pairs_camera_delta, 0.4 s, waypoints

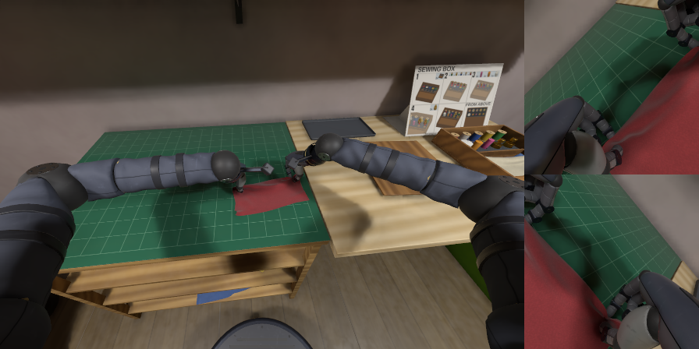R 112 11 680, 1 72 70, -50 -60 62, 0, tips 16 35 122, 17 59 123, 7 43 70, -10 40 62, -21 40 56. L -73 48 644, -1 72 69, 0 69 -72, 0, tips 16 -39 121, 17 -57 122, 7 -44 69, -10 -40 61, -21 -40 55. Base. Head 0 45. Camera 1302, 0 -71 -71

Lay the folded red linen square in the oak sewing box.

R: position x=+2 y=+3 z=-2 grip=-1 thumb thumb_x=+0 thumb_y=+3 thumb_z=+0 index index_x=+0 index_y=-2 index_z=+0 middle middle_x=+0 middle_y=+0 middle_z=-4 ring ring_x=+0 ring_y=+1 ring_z=-4 little little_x=+0 little_y=+0 little_z=-3 | L: position x=+0 y=+3 z=-3 rotation rx=-0.5 ry=+0.0 rz=+0.0 thumb thumb_x=-1 thumb_y=+1 thumb_z=+1 index index_x=-1 index_y=-1 index_z=+1 middle middle_x=+0 middle_y=+0 middle_z=-5 ring ring_x=+0 ring_y=+0 ring_z=-3 little little_x=+0 little_y=-1 little_z=-3 | head pan=+0.1 tilt=+0.0
